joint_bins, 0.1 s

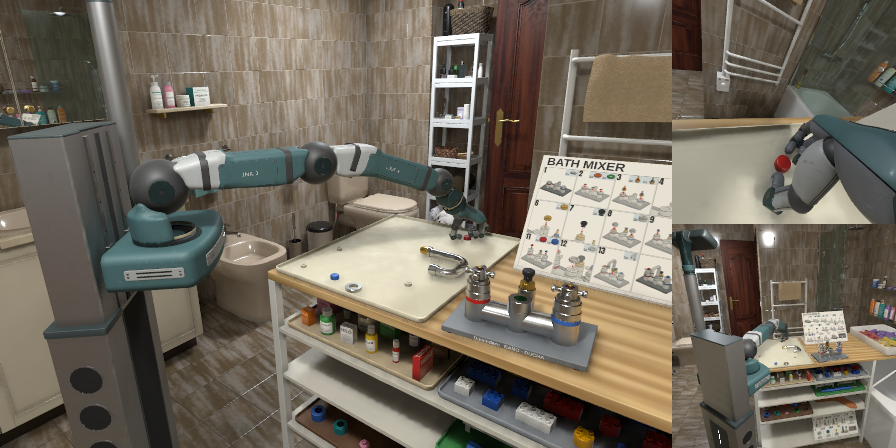R joints -19 81 29 30 26, 822 295 882, 0 28 -96, 100 -2 -1, 20, tips 17 23 107, 17 71 108, 6 44 74. Torso joints 671. Base. Camera 358 -923 1359, 6 95 -31, 100 -8 -4

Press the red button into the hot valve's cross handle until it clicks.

128 128 128 128 128 52 128 128 128 128 128 128 128 128 128 128 128 128 128
